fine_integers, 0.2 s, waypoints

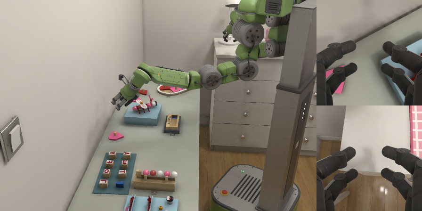R 507 -558 214, 37 -53 -77, -82 -57 0, 35, tips 18 -26 146, 18 26 146, -18 26 147, -18 -26 147. L 558 538 134, 63 -2 -78, -2 -100 1, 36, tips 18 26 147, 18 -26 147, -18 -26 146, -18 26 147. Base. Camera -505 1657 899, 53 -72 -45, -80 -59 -1
50709,-55790,21375,23835,-12448,8696,3546,1842,-2590,14648,1842,2556,14645,-1842,2560,14695,-1842,-2606,14703,55771,53833,13394,29520,-251,10380,3603,1842,2582,14663,1842,-2621,14657,-1842,-2600,14646,-1842,2627,14676,0,0,0

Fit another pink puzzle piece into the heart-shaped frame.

50709,-55781,21382,23823,-12445,8694,3526,1842,-2598,14646,1842,2554,14638,-1842,2570,14690,-1842,-2615,14698,54211,58407,11215,29568,-181,10644,3606,1842,2558,14658,1842,-2631,14651,-1842,-2610,14641,-1842,2647,14681,0,-3,-1
